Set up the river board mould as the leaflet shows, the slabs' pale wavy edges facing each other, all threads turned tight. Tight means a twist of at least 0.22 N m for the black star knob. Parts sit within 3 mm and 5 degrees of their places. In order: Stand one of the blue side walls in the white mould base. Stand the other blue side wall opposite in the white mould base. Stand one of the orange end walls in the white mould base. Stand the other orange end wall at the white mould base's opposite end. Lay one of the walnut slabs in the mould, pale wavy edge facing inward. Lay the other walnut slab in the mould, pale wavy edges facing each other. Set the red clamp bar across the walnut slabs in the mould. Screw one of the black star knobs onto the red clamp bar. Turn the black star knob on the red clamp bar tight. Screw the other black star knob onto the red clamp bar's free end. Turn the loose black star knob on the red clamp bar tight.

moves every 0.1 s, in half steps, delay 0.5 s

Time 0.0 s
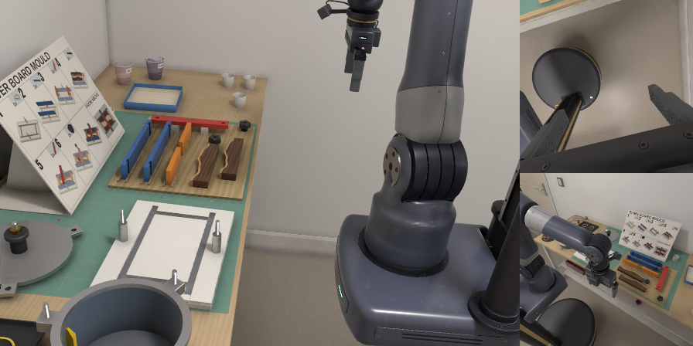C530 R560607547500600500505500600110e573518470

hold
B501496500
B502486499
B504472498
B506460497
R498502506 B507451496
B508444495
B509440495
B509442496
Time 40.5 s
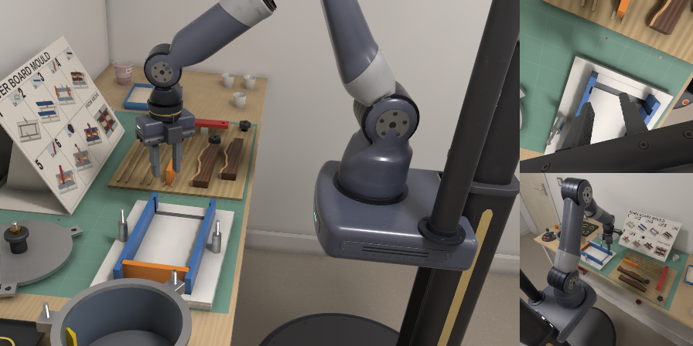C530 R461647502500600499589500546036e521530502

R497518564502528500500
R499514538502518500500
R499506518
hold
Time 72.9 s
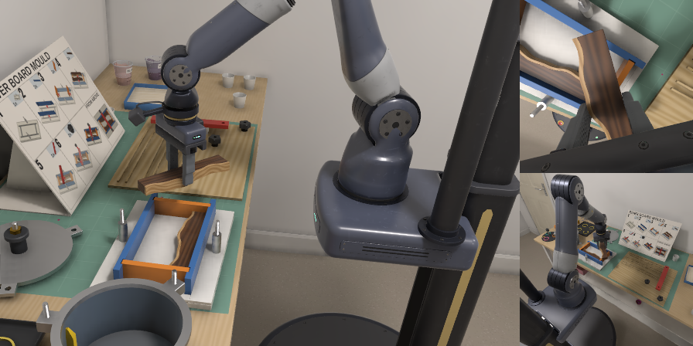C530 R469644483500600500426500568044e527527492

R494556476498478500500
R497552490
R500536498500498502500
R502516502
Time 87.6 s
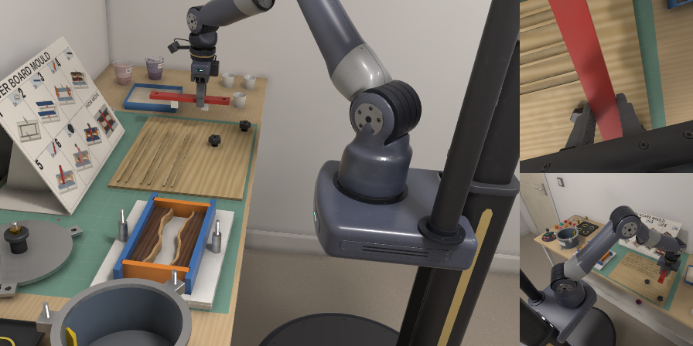C530 R470646597499600500504500600030e523544548

R507498371
R505498371498502500500
R505498369498502500500
R506498373500502500500
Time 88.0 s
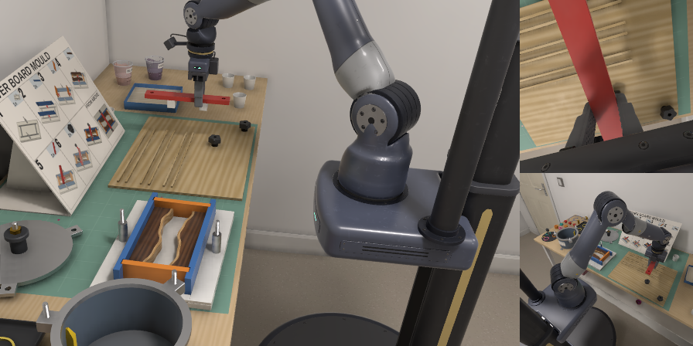C530 R471642573500600500505500600030e526534534

R505498371500502500500
R506498373498502500500
R506498375498502500500
R506500375498502500500
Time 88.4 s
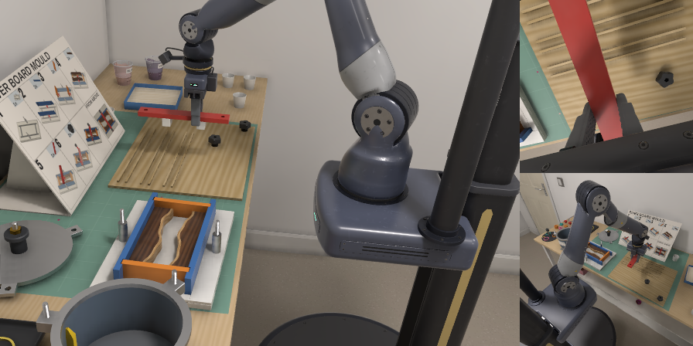C530 R472642544500600501506499600030e530527519

R506500373498502500500
R504498373
R503498371498502500500
R504500373
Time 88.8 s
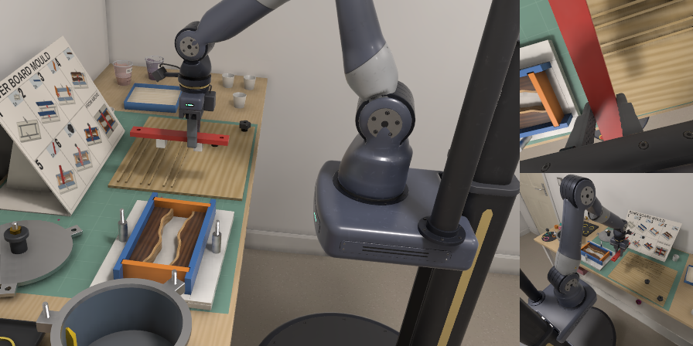C530 R473642516500600501508499600030e532524507

R504504377498502500500
R504520399
R504536425
R501540460
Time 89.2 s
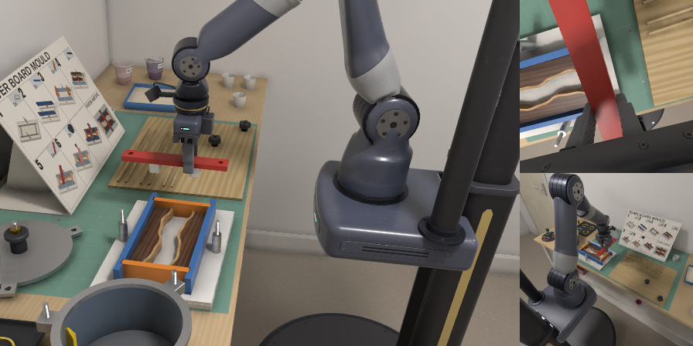C530 R475642488500600501509499600030e533523496

R499534486
R500518500
hold
R500500502
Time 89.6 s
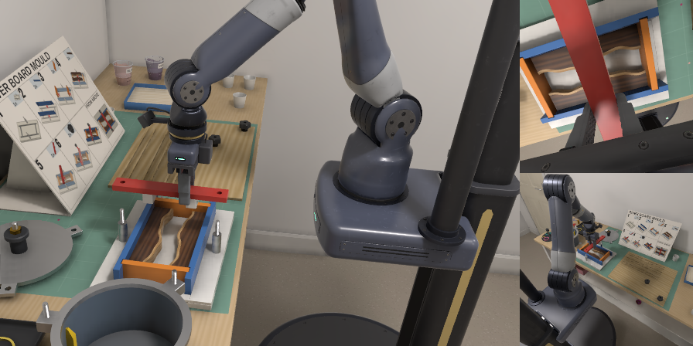C530 R476646465500600501510499599030e529526486

hold
hold
R502502502
R502506504500502502500
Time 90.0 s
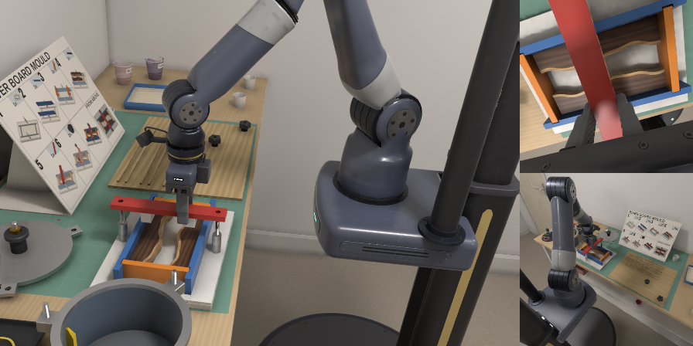C530 R476651463500600500510500599030e526529484

R500508504
R500510504
R500510502
R502508502
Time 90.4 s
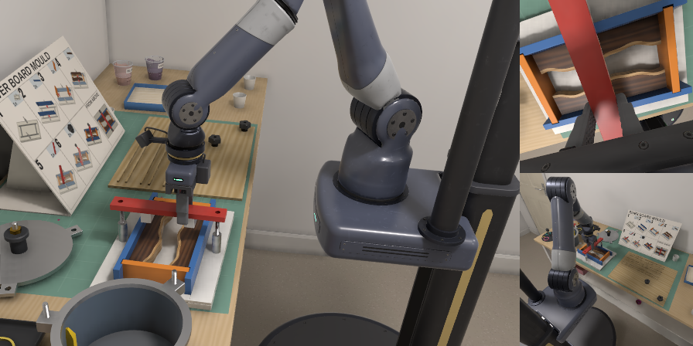C530 R476652463500600500510500599030e526529484

R502508502
R502510502
R500510502
R500510500
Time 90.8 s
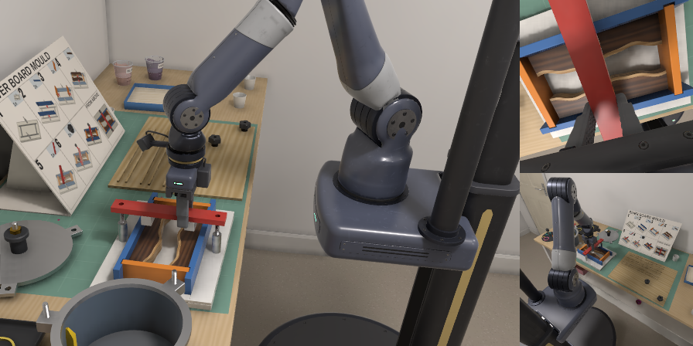C530 R475654464499600500511500599030e524530483

R502510500
R502510502
R502510502
R500510502
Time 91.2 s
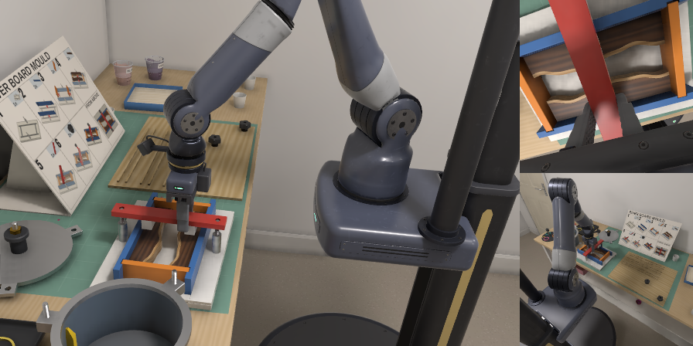C530 R476657464500600500511500599030e523531483

R500510502
R502508502
R502508502
R502506500
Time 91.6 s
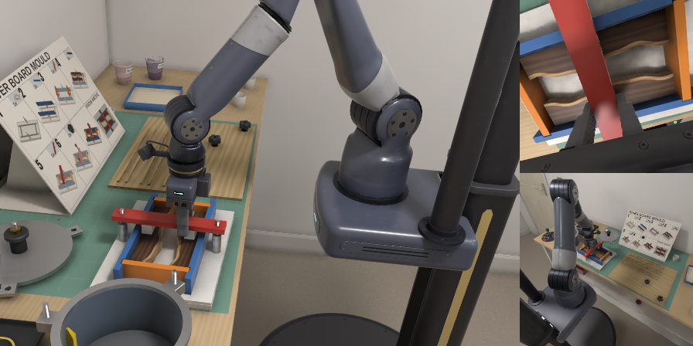C530 R476659464499600500511500599030e521532482

R500504502
R500498502
hold
hold
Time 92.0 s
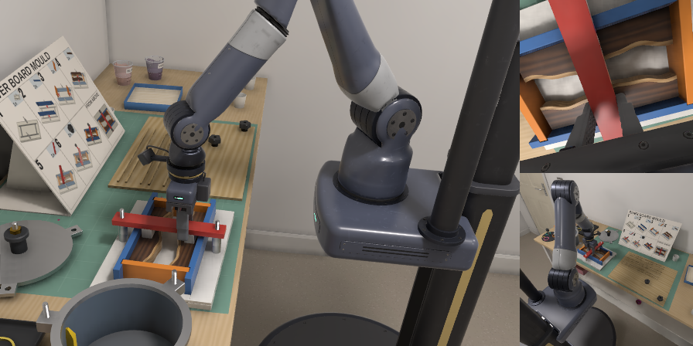C530 R476662464499600500511500599030e520533481

hold
hold
hold
R502498500500500500514
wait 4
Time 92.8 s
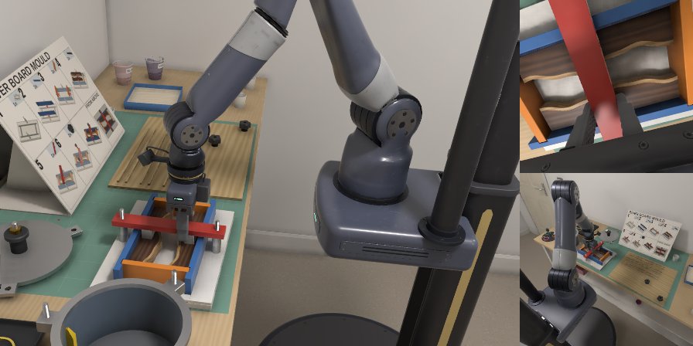C530 R475662464499600500511500599030e520533481

hold
hold
hold
R502500506
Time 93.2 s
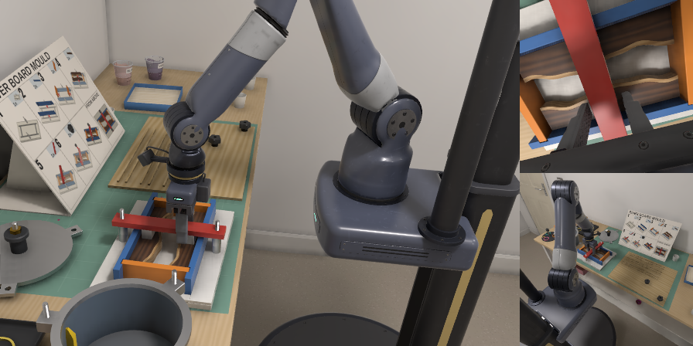C530 R476662464499600500511500599044e520533481

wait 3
R500486502
R500468502
R502444506
R501428514500500500513
R501438542
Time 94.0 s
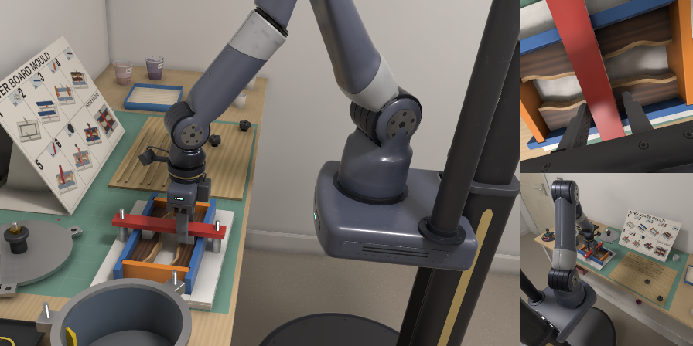C530 R476662464499600500511500599044e520533481

R504460574
R504482600
R506496618
R506504624
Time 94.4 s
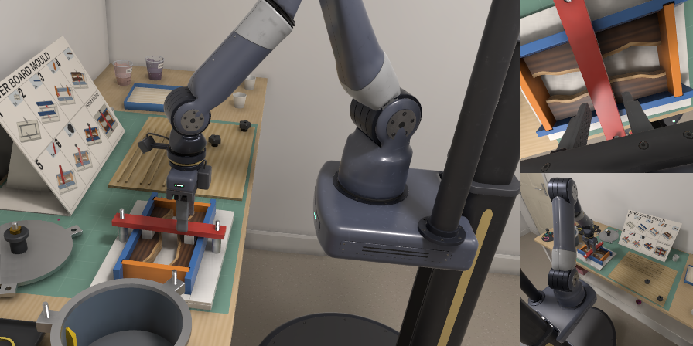C530 R476651466499600500511500599046e527528485

R504504622
R504504624
R504502624
R506502624
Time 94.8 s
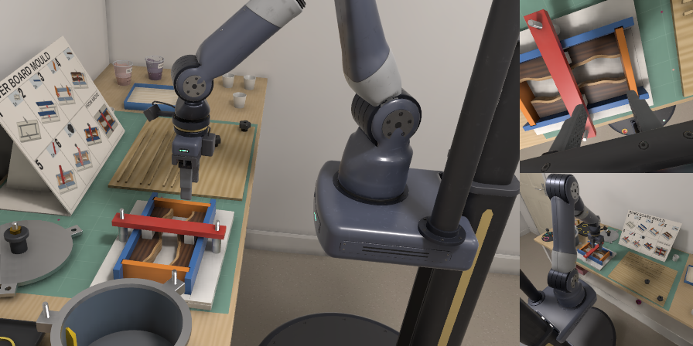C530 R476646486500600500511500599057e532524495

R504504626
R504504624
R504504622
R504504622
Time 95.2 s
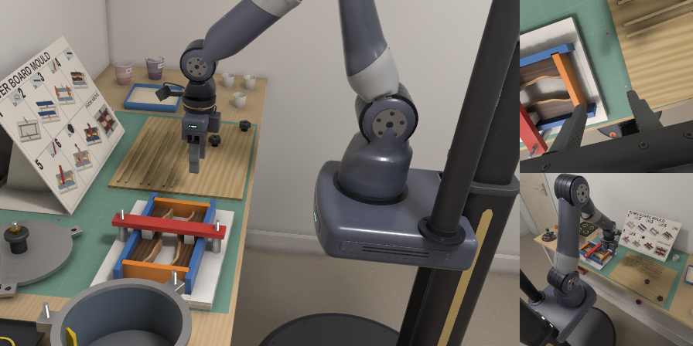C530 R477647513500600500511500599057e532524506

R504508622
R504514624
R506522618500502500500
R505530608
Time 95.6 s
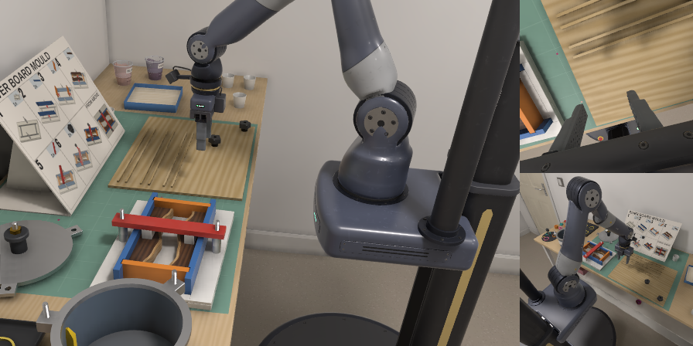C530 R478647540499600500511500599057e531526519

R503534588502500500500
R503528560
R501518534
R501508516
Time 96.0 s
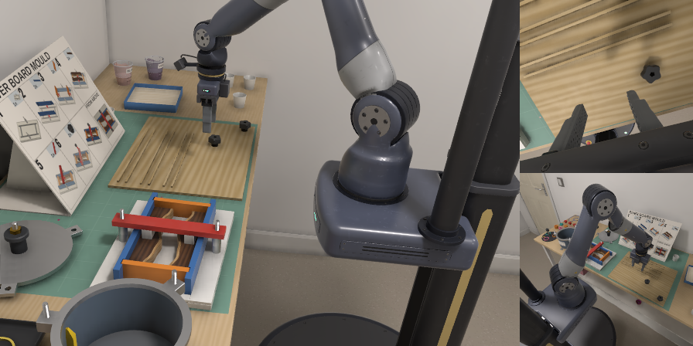C530 R479650567499600499512501599057e528532533

R500502504
hold
hold
hold
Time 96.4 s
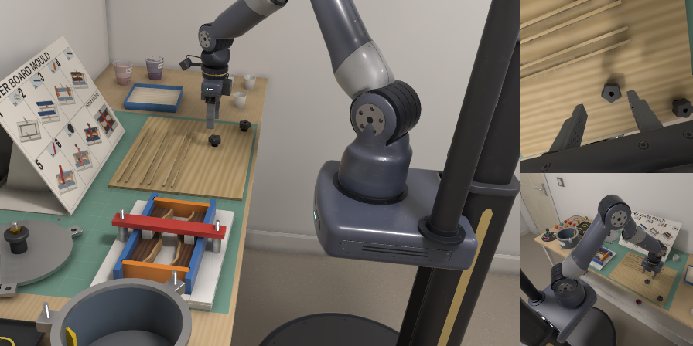C530 R479656581500600500512500599057e525539542

hold
hold
R500498498
hold
